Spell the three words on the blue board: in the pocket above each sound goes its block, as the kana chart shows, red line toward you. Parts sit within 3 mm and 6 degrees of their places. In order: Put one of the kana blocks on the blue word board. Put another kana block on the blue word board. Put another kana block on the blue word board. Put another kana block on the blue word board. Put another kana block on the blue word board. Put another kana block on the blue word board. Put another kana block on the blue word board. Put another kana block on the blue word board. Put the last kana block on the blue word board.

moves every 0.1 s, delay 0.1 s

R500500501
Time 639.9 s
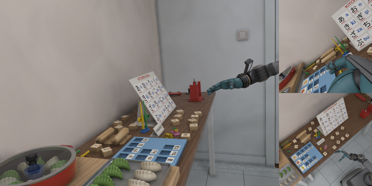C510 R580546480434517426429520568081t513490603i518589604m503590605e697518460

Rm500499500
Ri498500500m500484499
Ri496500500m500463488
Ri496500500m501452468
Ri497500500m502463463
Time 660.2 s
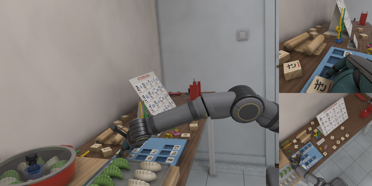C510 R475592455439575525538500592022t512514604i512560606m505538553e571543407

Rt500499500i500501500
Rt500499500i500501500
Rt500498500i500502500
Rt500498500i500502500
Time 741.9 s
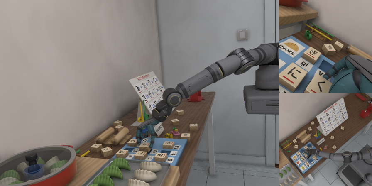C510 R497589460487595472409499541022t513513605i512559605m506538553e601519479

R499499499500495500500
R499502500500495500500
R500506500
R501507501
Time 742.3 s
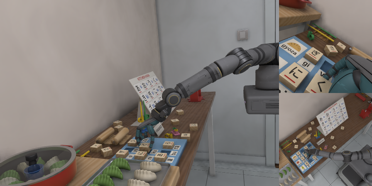C510 R497589460488595472407499536022t513513605i512559605m506538553e600518480

R500506501
R500503501
hold
hold
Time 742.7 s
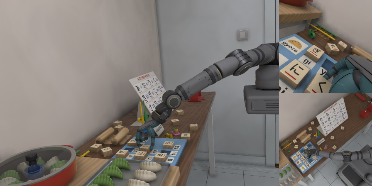C510 R497591460488595472407499536022t513513605i512559605m506538553e600520481

R500498500
R500494500
R500493500
R500493500
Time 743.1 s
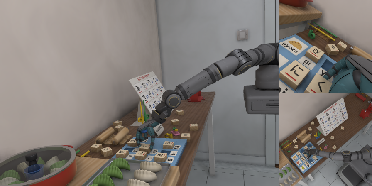C510 R497590460488595472407499536022t513513605i512559605m506538553e600519481

R501495501
Rt500514498
hold
R500499501
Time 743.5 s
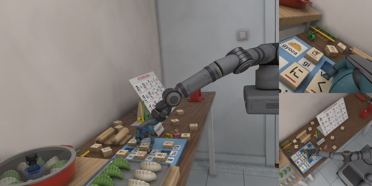C510 R497589460488595472407499536022t513513605i512559605m506538553e600518480

hold
hold
R500499502500501500500
R501499502500503500500
R501502502
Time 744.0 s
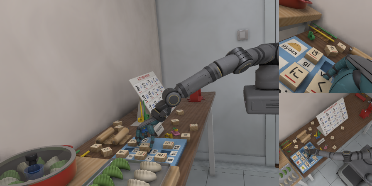C510 R497589460488595472407499536022t512513605i512559605m506538553e600518480

R501506501
R500507501
R500506501
hold
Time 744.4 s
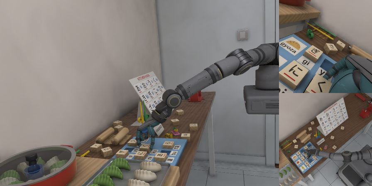C510 R497591460488595472408500539022t512513605i512559605m506538553e600520480

hold
hold
R501497501
R501494501
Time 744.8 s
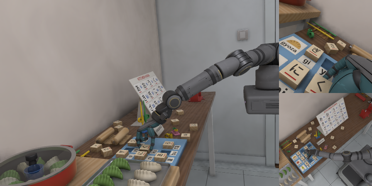C510 R497591460488595472408499538022t513513605i512559605m506538553e600520480

R501492501
R500492501
R500494500
hold
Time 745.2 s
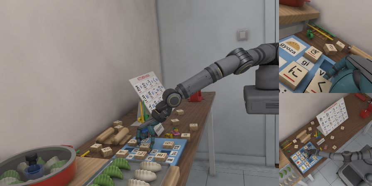C510 R497589460488595472408499539022t512513605i512559605m506538553e600518480

hold
hold
R500499500500499500500
R500500500500498500500
R500503500
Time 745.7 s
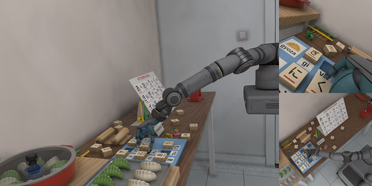C510 R497589460488595472407499538022t512513605i512559605m506538553e600518480

R500506500
R500508501
R500506501
R500504501
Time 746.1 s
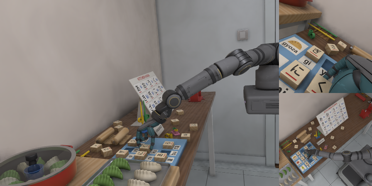C510 R497591460488595472407499537022t512513605i512559605m506538553e600520480

hold
hold
hold
R500497500
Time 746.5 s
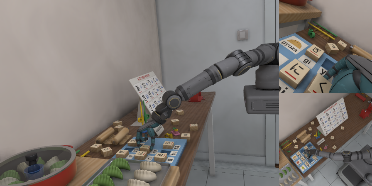C510 R497592460488595472407499537022t512513604i512559605m506538553e600520481

R500493500
R500491500
R500492501
hold
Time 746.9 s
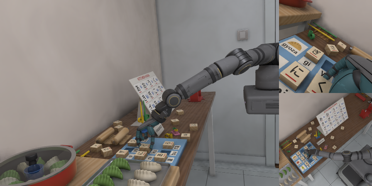C510 R497590460488595472407499537022t512513604i512559605m506538553e600519480

R501497501
hold
hold
hold
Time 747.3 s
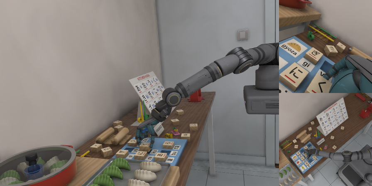C510 R497589460488595472407499537022t512513604i512559605m506538553e600518480

R500499501500501500500
hold
hold
R501500501
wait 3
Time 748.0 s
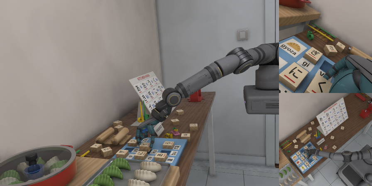C510 R497589460488595472407499538022t512513604i512559605m506538553e600518480

R500501501
R500503501
R500505501
R500505501
R500504501
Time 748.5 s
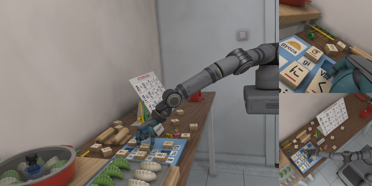C510 R497590460488595472407499538022t512513604i512559605m506538553e600519480

R500504501
Rt502513498i502488497
hold
hold
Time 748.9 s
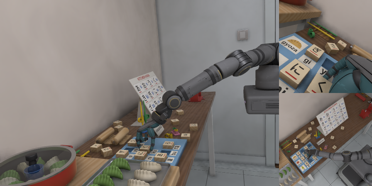C510 R497592460488595472407499538022t512513605i512559605m506538553e600520481

hold
Rt501507499i501494499
Rt499500500i499500500
Rt500499500i500501500
Rt500498500i500501500
Rt500498500i500502500
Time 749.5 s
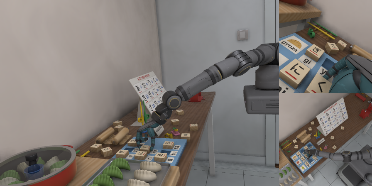C510 R497592460488595472407499538025t512512605i512560605m506538553e600521481

Rt500497500i500503500
Rt500495500i500508500m500499503
Rt500498500m500498506
Rt500501500m500498506
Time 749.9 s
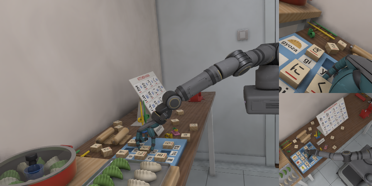C510 R497592460488595472407499538029t512509605i512564606m506538553e600520481

Rm500499506
R501493501t500497500i500506500m500501504
R501480501t500495500e505488492
R502468509m500501502e506474492
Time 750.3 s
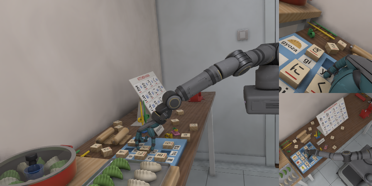C510 R497591460488595472407499538031t512509605i512570606m506536560e600520480

R506462524
R512466540499501500500
R517474550
R521482554
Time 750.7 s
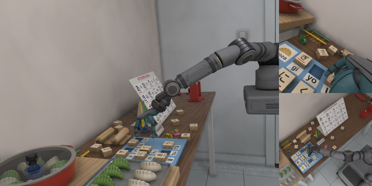C510 R498579467488595472408499538039t512504605i512574606m506537562e602506479

R524486556
R527490556
R529493555
R531496554500502500500
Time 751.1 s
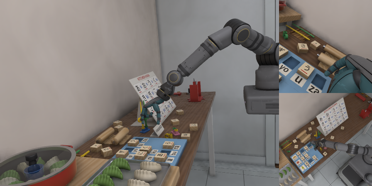C510 R506573488487595471408499539039t512504605i512574606m506537562e603487491

R532497551498505500500
R534499548496510501500
R535500545494515502500
R535502543493518503500
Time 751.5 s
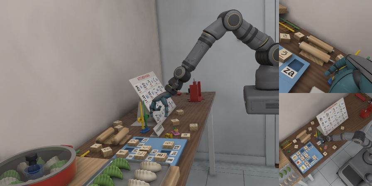C510 R517572507484594471411499545039t512504605i512574606m506537562e605474514

R536504540493520504500
R536506538494520505500
R537508535494520505500
R536509532494520505500
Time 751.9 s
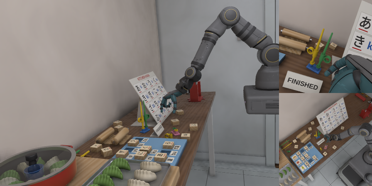C510 R530574522472591468424499565039t512504605i512574606m506537562e611470530

R534510528495520505500
R532511525496520506500
R530512522496520506500
R527513519496520507500
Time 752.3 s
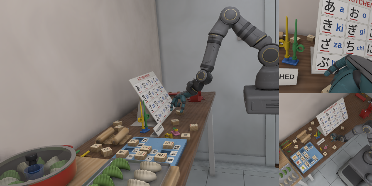C510 R542577534458586471443500582039t512504605i512574605m506537562e614470537

R523513516497520507500
R518513512497519507500
R513513510498519506500
R507511507498517506500
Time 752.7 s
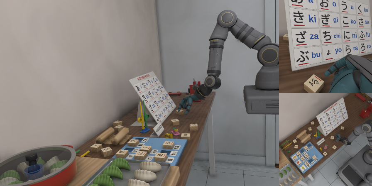C510 R550581540444580479466500594039t512504605i512574605m506537562e612473541

R501509504499514505500
R498506502499510504500
hold
hold
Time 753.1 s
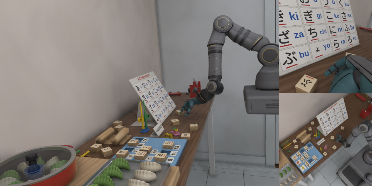C510 R552585542435576489484500599039t512504605i512574605m506537562e608479542

hold
R490506504t500502500i500499500
R479512506501500499500t501503500i501497500
R475516507t500502500i500499500
